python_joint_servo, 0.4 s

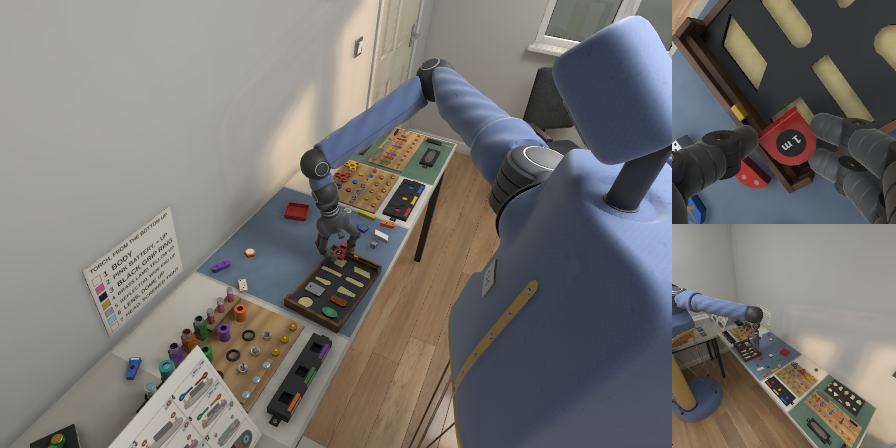R joints 93 77 -123 115 -78 -9 102, 444 -594 887, -24 -12 -96, 87 42 -27, 40, tips 0 -32 177, 15 30 178, -15 32 178. Torso joints 844. Base. Camera 383 504 1901, 6 -77 -63, -99 -14 7
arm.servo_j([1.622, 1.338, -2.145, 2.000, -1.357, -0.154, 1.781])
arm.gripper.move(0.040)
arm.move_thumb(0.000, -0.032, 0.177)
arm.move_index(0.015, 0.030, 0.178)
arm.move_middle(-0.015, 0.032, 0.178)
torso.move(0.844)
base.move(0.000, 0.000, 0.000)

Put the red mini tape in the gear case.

arm.servo_j([1.610, 1.330, -2.148, 1.996, -1.350, -0.163, 1.786])
arm.gripper.move(0.025)
arm.move_thumb(0.000, -0.028, 0.176)
arm.move_index(0.015, 0.026, 0.177)
arm.move_middle(-0.015, 0.029, 0.177)
base.move(0.000, 0.000, -0.001)
